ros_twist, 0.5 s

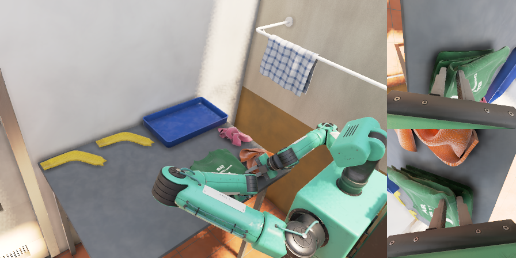R 455 -87 63, 55 35 -75, -81 1 -59, 20. L 458 78 63, 57 -17 -80, 81 -1 58, 20. Base. Camera -61 866 1100, 55 -57 -61, -67 -74 9

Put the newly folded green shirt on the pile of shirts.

right_twist: {linear: {x: -0.030, y: -0.023, z: 0.057}, angular: {x: 0.02, y: 0.29, z: -0.03}}
right_gripper: {position: 0.020}
left_twist: {linear: {x: -0.032, y: 0.010, z: 0.055}, angular: {x: -0.03, y: 0.21, z: 0.03}}
left_gripper: {position: 0.020}
cmd_vel: {linear: {x: 0.000, y: 0.000}, angular: {z: 0.000}}
